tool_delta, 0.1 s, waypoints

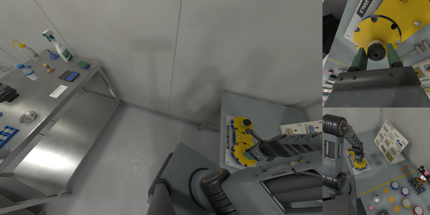R 500 643 94, -1 100 0, 83 1 55, 51. Base. Camera 1600, 0 86 52, 100 0 0

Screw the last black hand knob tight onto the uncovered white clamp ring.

R500500500500500438500 B500500500
